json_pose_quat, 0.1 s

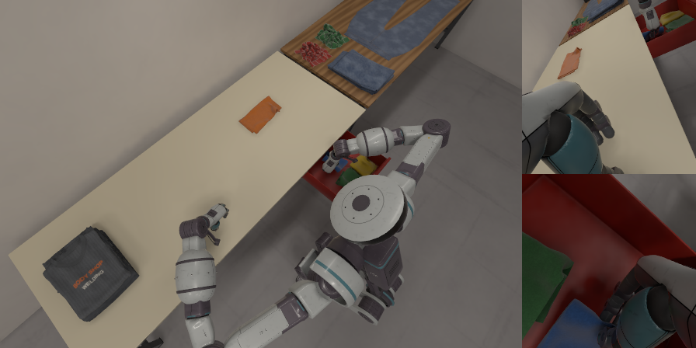R 418 -447 695, 11 -57 -81, 8 82 -57, 6, tips 22 43 153, 30 70 154, 6 70 154. L 601 307 935, 0 0 -100, -30 96 0, 44, tips 21 -26 153, 30 -90 154, 6 -90 154. Base. Camera 249 443 2178, 27 -33 -90, -74 -68 2
{"right": {"position": [0.418, -0.447, 0.695], "rotation": [0.065, 0.021, 0.952, -0.299], "gripper": 0.006, "thumb": [0.022, 0.043, 0.153], "index": [0.030, 0.070, 0.154], "middle": [0.006, 0.070, 0.154]}, "left": {"position": [0.601, 0.307, 0.935], "rotation": [0.002, 0.150, -0.989, -0.002], "gripper": 0.044, "thumb": [0.021, -0.026, 0.153], "index": [0.030, -0.090, 0.154], "middle": [0.006, -0.090, 0.154]}, "base": [0.000, 0.000, 0.000]}

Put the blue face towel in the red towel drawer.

{"right": {"position": [0.418, -0.434, 0.687], "rotation": [0.067, 0.019, 0.958, -0.278], "gripper": 0.000, "thumb": [0.023, 0.056, 0.149], "index": [0.030, 0.064, 0.152], "middle": [0.006, 0.067, 0.153]}, "left": {"thumb": [0.022, -0.025, 0.153]}}
